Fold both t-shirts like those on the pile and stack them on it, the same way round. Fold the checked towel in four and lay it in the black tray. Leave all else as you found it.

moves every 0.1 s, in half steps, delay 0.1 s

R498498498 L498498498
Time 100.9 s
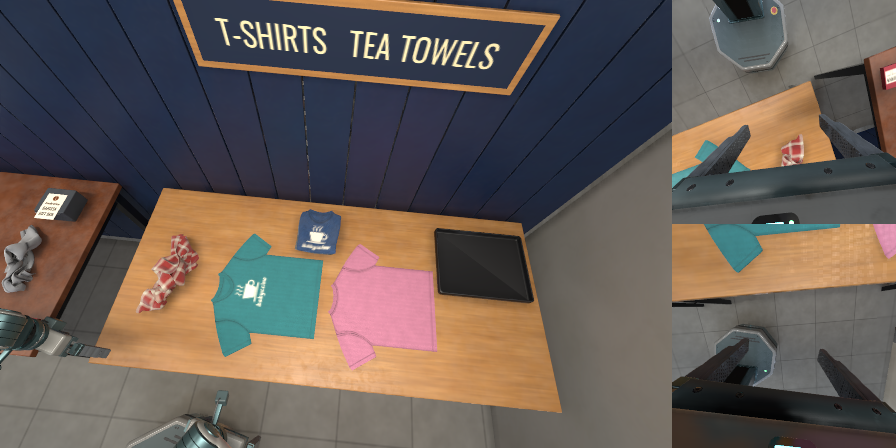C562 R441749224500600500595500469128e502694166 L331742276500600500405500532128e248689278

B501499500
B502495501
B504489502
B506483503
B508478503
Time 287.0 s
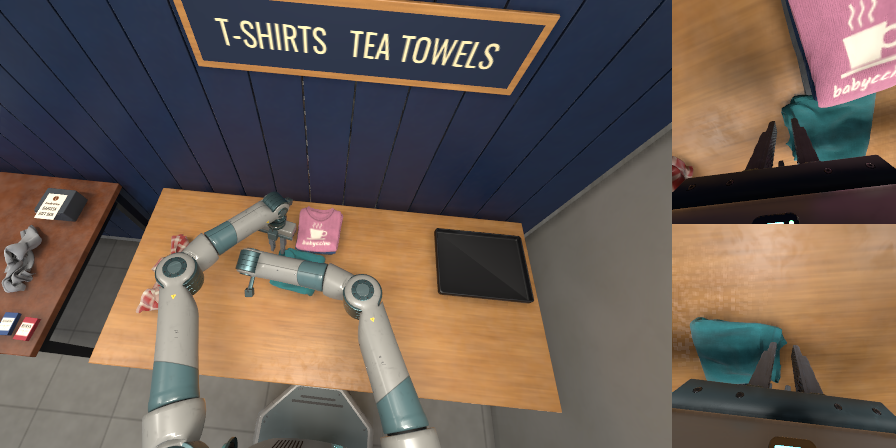C562 R447781344503598521404496528029e526706302 L454781368492598484596504472028e404702314

R541482485500498500506 L539482486500500500506
R559478482 L557478482
R565480482 L563478482500498500500
R565484482 L565484482
R563488482500498500504 L563486482500498500504
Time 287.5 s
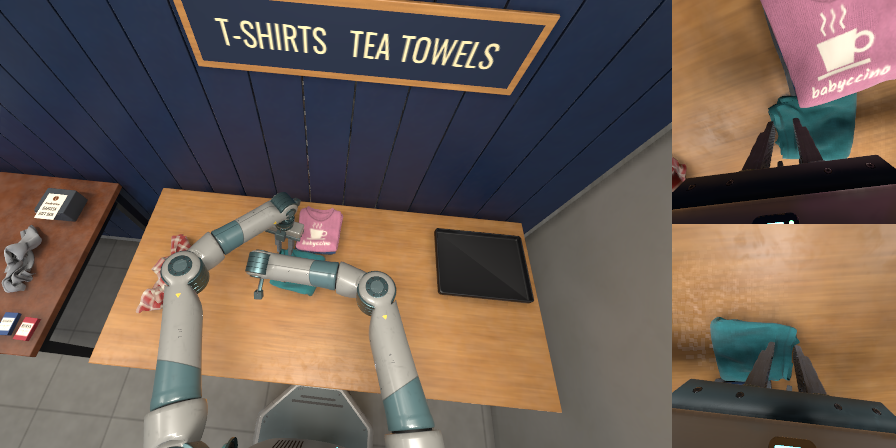C562 R456778342502598521404496528035e535704304 L463778366492598484596504472034e408701315

R563490482 L561490482
R563494482 L563492482500498500500
R565498482498498500500 L563496482
R565502482 L563500482500498502500
R565506482498498502500 L563506484502496504500
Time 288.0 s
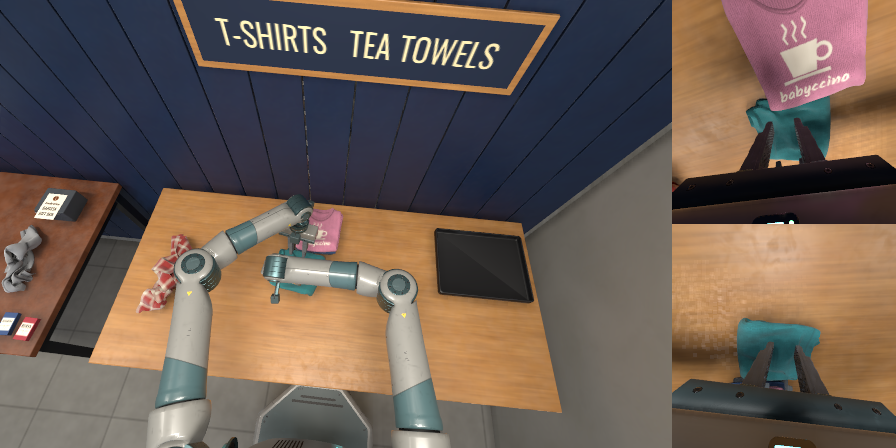C562 R470777339502598521404496526039e551704305 L476777362492598484596504474038e418701317

R565510482500498502500 L563512484
R567516484500496504500 L563516486502496504500
R567520484 L563520484
R567526486500496502500 L563524486500498502500
R561526486500498502500 L559526486500498502500
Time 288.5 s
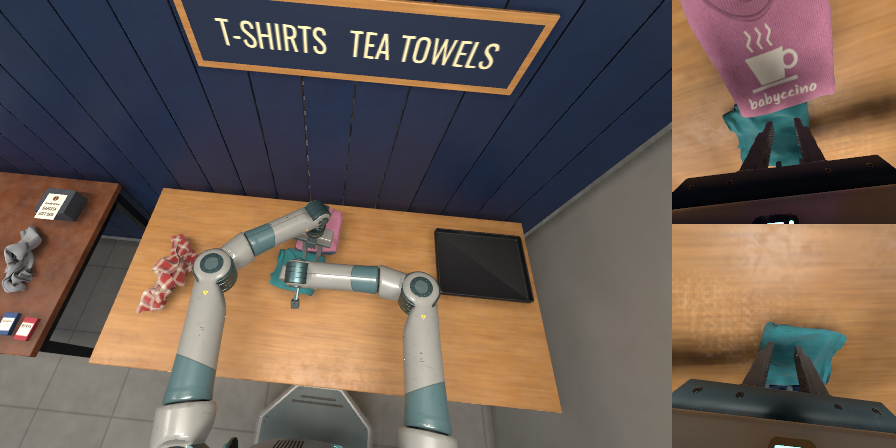C562 R482780336499598522403494524039e563705304 L488780360490598485597506476038e427703318

R543520489500498502500 L541520489
R524510493
hold
hold
L500498498
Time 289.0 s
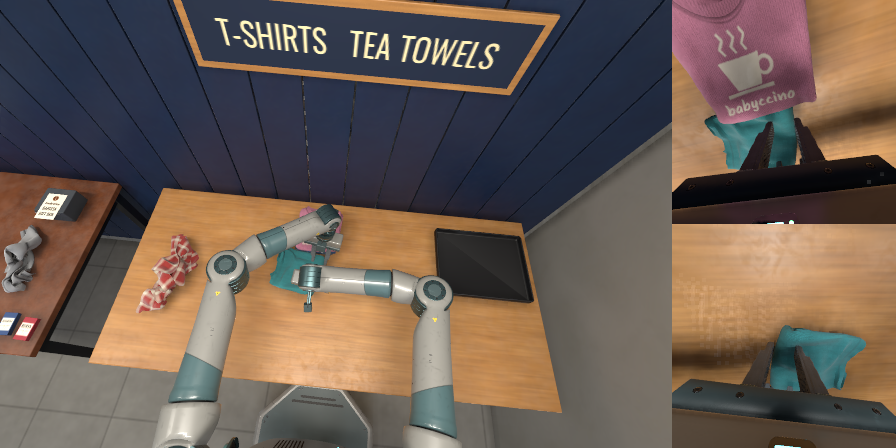C562 R488783335498598522403493523039e572708303 L494783359489598485597507477038e434705318

hold
hold
R502512496 L502512496
R500526494 L502526494500500502503
R500536492500502502500 L502536492
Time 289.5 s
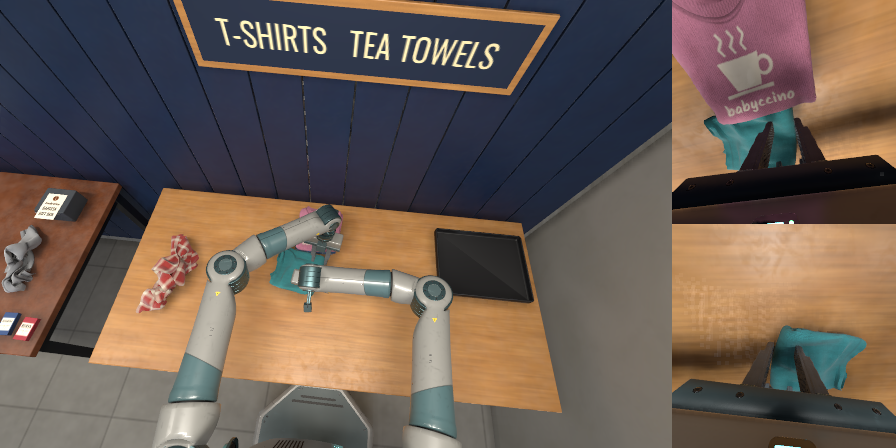C562 R488785335498598522403493523039e572709303 L494784359489598485597507477041e435706318

R500534494500502502503 L502534492502502502500
R500530494 L500530492502502502500
R500526496502502502500 L500524494
R500520496 L500520496
R500516496 L500514498
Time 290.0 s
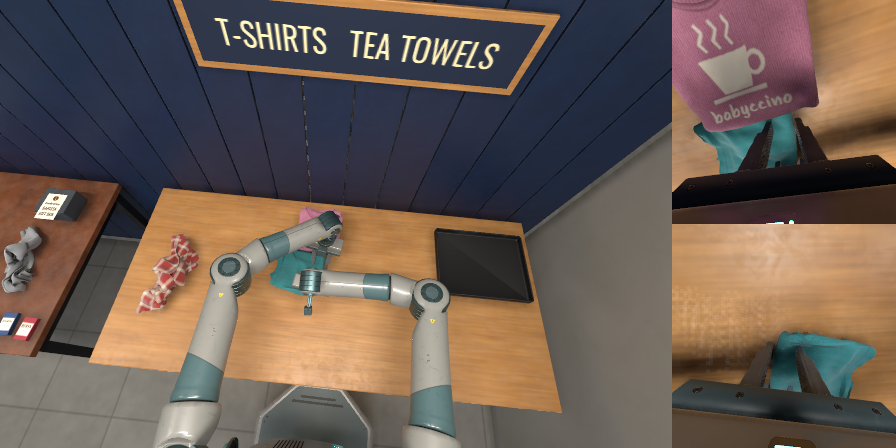C562 R488791334497597522403492525042e573713302 L495791358488598485597509476041e436709317

L500510498
hold
R500510498
hold
hold
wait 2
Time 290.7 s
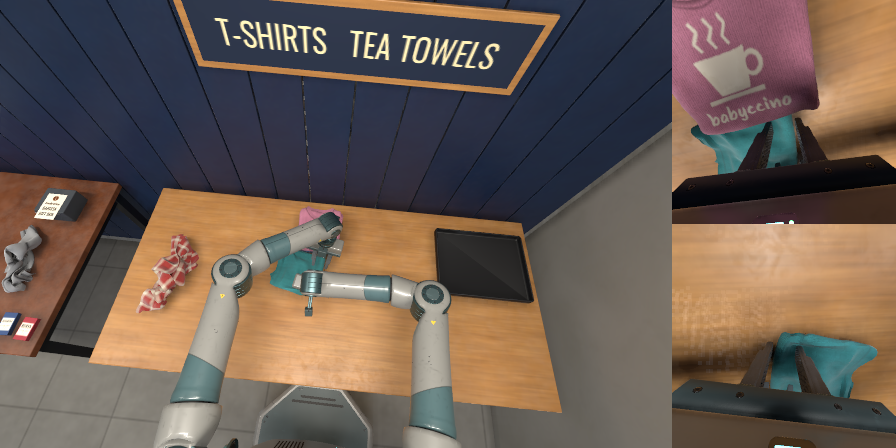C562 R488791334496597523404490525042e573714301 L495792358487598486597509476041e436710317

L498502496
R498508498498500498495 L496502498500500500496
R496508498 L494502498
R496510498498500498494 L492502498498500500492
R496510498500500498500 L494502498
R496510498500500498493 L494504498498500500493
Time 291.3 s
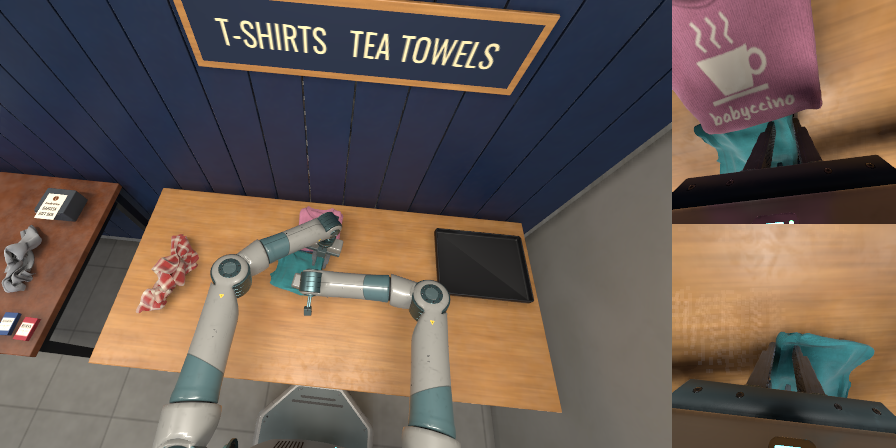C562 R487791334496597522404490525032e572714302 L494792358487598486597509476032e436710317

R496510498 L494504498
R496510498500500498495 L494504498500500500495
R496510498 L494504498
R496510498498500498493 L494504498500500500493
L494504498
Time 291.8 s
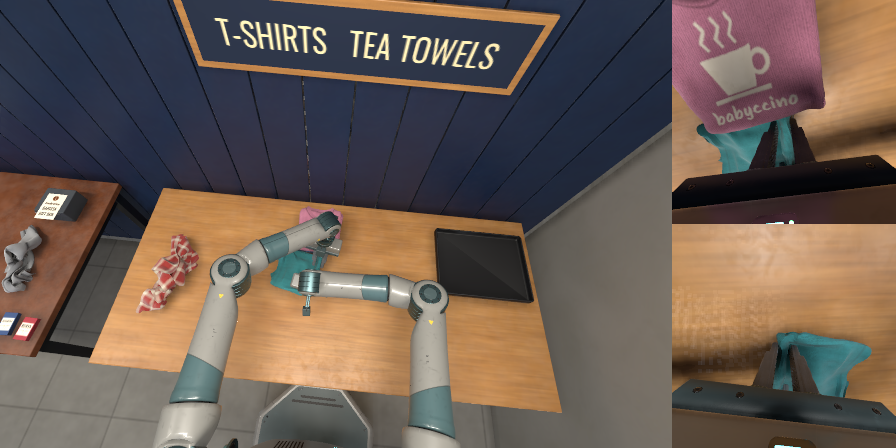C562 R486791334496597523404490525018e571714302 L493791358487598486597510476017e435710317

R498512498498500498491 L494504498
R498512498500500498493 L496504498500500498494
L496504498
R498512496
R498512496498500498493
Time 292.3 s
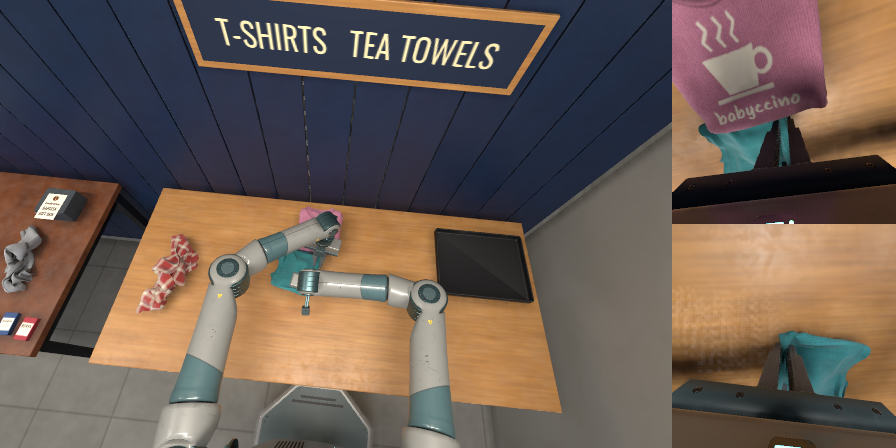C562 R486791335496597523404491525013e571714302 L492791358487598486597509475014e434710317

R498512496498500498493
L496506498500500500493
L496506498500500500493
L496506498500500500495
L496504498498500500495
L496504498498500502495
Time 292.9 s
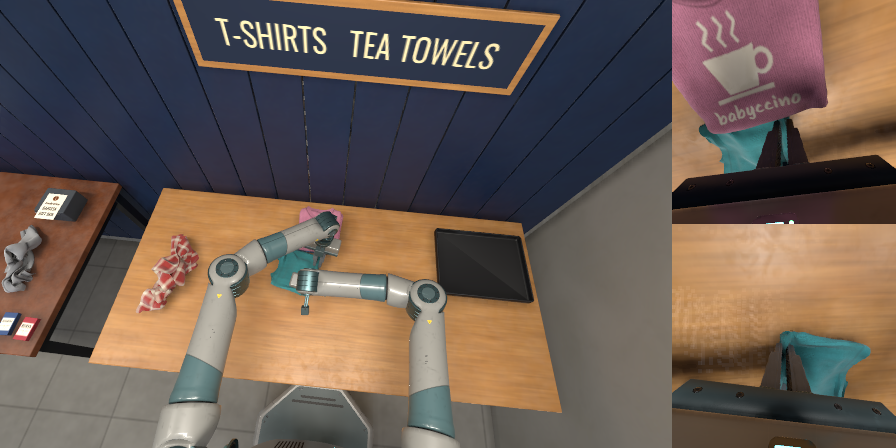C562 R486791335497597523404491525009e570714302 L492791358488598486597509475010e434710317

hold
L498506498
L498506498500500500500
hold
hold
